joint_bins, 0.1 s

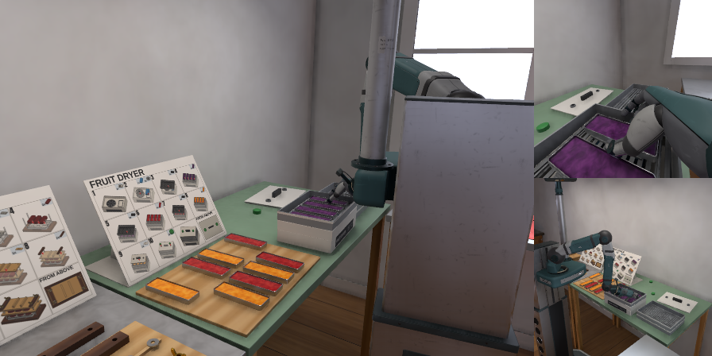R joints -38 64 121 -68 52, 454 359 112, 13 71 -69, 99 -2 17, 35, tips 15 13 124, 15 81 125, 6 43 74. Torso joints 832. Base. Camera -915 96 548, 91 34 -26, 35 -93 2

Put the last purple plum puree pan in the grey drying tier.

128 121 132 131 128 131 128 128 128 128 128 128 128 128 128 128 128 128 128
